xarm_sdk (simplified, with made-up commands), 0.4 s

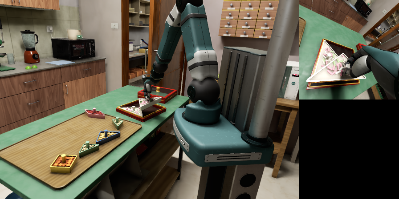R 207 -453 117, 3 3 -100, 22 -98 -3, 5, tips 16 37 124, 21 59 126, 4 55 123. Base. Camera 354 680 519, -13 -93 -34, -99 12 4
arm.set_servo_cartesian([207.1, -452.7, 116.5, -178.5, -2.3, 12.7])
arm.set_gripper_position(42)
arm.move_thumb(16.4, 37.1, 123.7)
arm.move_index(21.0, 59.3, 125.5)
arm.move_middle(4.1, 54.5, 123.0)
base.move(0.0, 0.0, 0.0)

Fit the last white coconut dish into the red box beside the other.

arm.set_servo_cartesian([185.4, -467.0, 92.3, -179.1, -1.8, 10.3])
arm.set_gripper_position(0)
arm.move_thumb(18.1, 47.5, 119.8)
arm.move_index(20.9, 48.6, 122.0)
arm.move_middle(4.2, 54.0, 123.5)
